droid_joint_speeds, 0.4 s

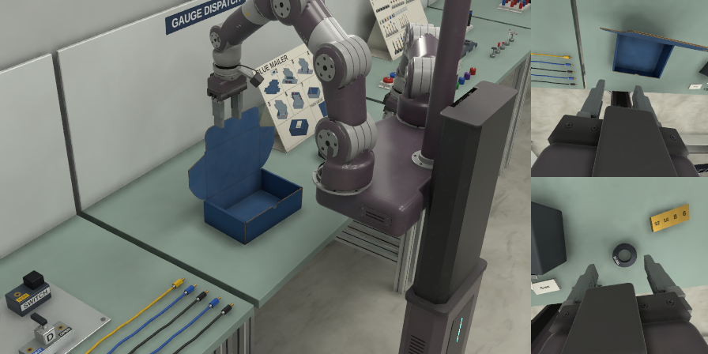R joints 59 79 15 46 16 37 -75, 366 -632 70, 19 1 -98, 5 -100 0, 85. L joints -10 9 34 86 3 49 4, 455 111 367, 3 -4 -100, -7 -100 4, 52. Torso joints 881. Base. Camera -586 1309 1174, 52 -67 -53, -79 -62 2

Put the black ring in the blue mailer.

[0.02, 0.59, -0.29, -0.50, -0.06, 0.19, 0.07, 0.14, 0.00, 0.00, 0.00, 0.00, 0.00, 0.00, -0.01, 0.45, 0.000, 0.000, 0.000, 0.000]
